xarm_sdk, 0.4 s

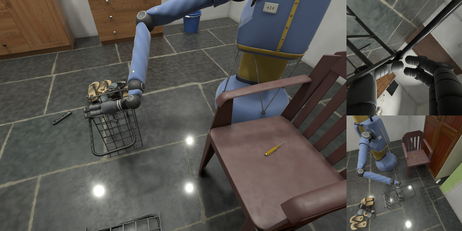R 900 -749 411, 48 -83 -26, 69 18 70, 1, tips 0 -13 159, 15 11 160, -15 10 159. Camera 1306 -8 1090, -62 -34 -71, -46 89 -2
arm.set_servo_cartesian([900.3, -748.8, 410.9, 110.7, 42.0, 44.3])
arm.set_gripper_position(4)
arm.move_thumb(0.0, -12.7, 158.5)
arm.move_index(15.2, 11.2, 160.1)
arm.move_middle(-15.2, 9.9, 159.5)

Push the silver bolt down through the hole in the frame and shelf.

arm.set_servo_cartesian([900.8, -749.4, 412.4, 110.7, 42.0, 44.3])
arm.set_gripper_position(67)
arm.move_thumb(0.0, -17.4, 159.2)
arm.move_index(15.2, 16.3, 160.1)
arm.move_middle(-15.2, 16.4, 160.4)
